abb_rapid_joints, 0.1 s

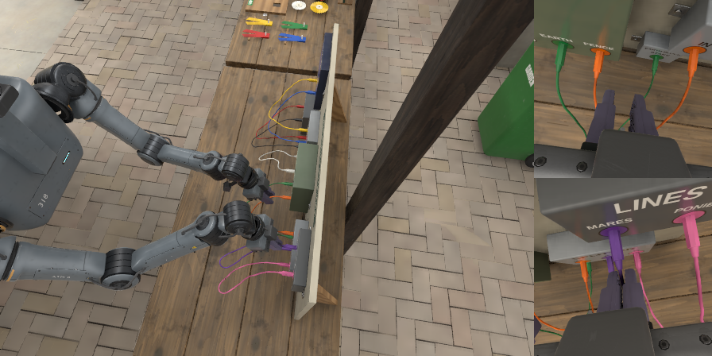R joints 46 -7 -24 71 4 -89 21, 707 -42 302, 50 0 -87, 0 -100 0, 7. L joints 28 0 -17 88 5 -86 11, 657 144 226, 50 0 -86, 0 -100 0, 21. Torso joints 544. Base. Camera 724 -323 1242, -8 47 -88, 99 16 0
T_ROB_R: MoveAbsJ [45.8,-7.3,-24.3,71.2,4.2,-88.9,21.0], vmax, fine, tool0;
T_ROB_R: g_MoveTo 6.7;
T_ROB_L: MoveAbsJ [28.1,0.2,-16.5,88.0,5.4,-86.0,11.1], vmax, fine, tool0;
T_ROB_L: g_MoveTo 20.7;
Set_torso [543.8];
Set_base [0.0,0.0,0.0];

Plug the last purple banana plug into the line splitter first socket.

T_ROB_R: MoveAbsJ [46.3,-7.5,-24.1,70.2,4.2,-88.4,21.0], vmax, fine, tool0;
T_ROB_R: g_MoveTo 8.4;
T_ROB_L: MoveAbsJ [28.2,0.2,-16.5,88.0,5.4,-86.0,11.1], vmax, fine, tool0;
Set_base [0.1,0.0,0.0];
